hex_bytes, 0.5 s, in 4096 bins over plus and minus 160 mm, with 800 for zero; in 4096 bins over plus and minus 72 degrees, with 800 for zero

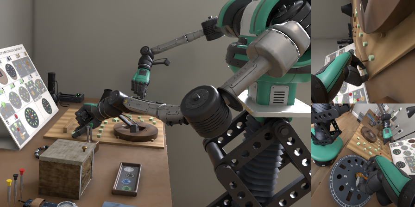R -24 375 1476, -1 100 -1, -14 -1 -99, 12, tips 18 28 106, 17 66 108, 6 44 74, -10 40 66, -22 39 59. L -228 405 1051, -72 68 -14, 19 0 -98, 9, tips 15 -29 124, 15 -61 125, 7 -45 63, -10 -43 56, -22 -42 51. Base. Camera 1206, 2 26 97, 100 -10 0

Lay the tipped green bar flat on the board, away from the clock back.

800800800800800800E078008008008008008008008008008008008008008008007EE8087ED800800800DC97F38CD8277E472E839800800800800800800800800800800800800
